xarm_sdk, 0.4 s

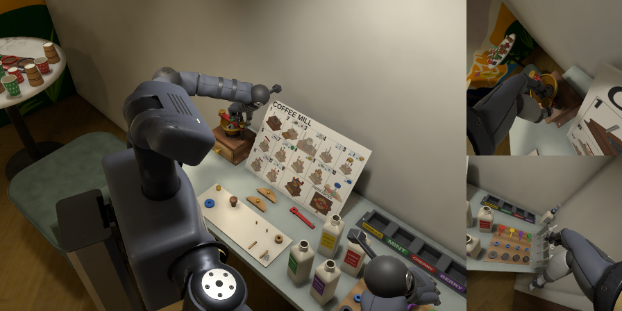R 442 -329 1139, 0 0 -100, 100 0 0, 96, tips 15 -12 123, 21 106 124, 4 106 125, -13 107 122, -28 104 102. L 481 527 967, 0 0 -100, 24 -97 0, 22, tips 15 -28 125, 24 -64 126, 7 -65 126, -10 -40 66, -22 -39 59. Base. Camera -23 -544 1939, 28 66 -70, 91 -41 -1
right.set_servo_cartesian([441.5, -329.5, 1139.4, -179.9, -0.1, 90.0])
right.set_gripper_position(850)
right.move_thumb(14.9, -12.0, 123.1)
right.move_index(21.1, 105.6, 124.2)
right.move_middle(3.9, 106.3, 125.3)
right.move_ring(-12.5, 106.7, 121.6)
right.move_little(-28.1, 104.4, 102.2)
left.set_servo_cartesian([480.7, 526.6, 967.0, 179.9, 0.3, 13.9])
left.set_gripper_position(197)
left.move_thumb(14.9, -27.6, 124.9)
left.move_index(23.7, -64.3, 125.7)
left.move_middle(6.7, -65.5, 125.9)
left.move_ring(-9.9, -40.4, 65.8)
left.move_little(-21.6, -38.7, 59.4)
base.move(0.0, 0.0, 0.0)

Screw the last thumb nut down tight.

right.set_servo_cartesian([440.5, -329.2, 1139.9, -180.0, 0.0, 90.0])
left.set_servo_cartesian([479.0, 527.0, 966.7, 179.5, -0.1, -23.7])
left.set_gripper_position(54)
left.move_thumb(15.0, -32.0, 123.6)
left.move_index(23.7, -63.0, 125.2)
left.move_middle(6.6, -63.5, 125.5)
left.move_ring(-9.9, -40.3, 65.9)
left.move_little(-21.1, -39.2, 59.1)
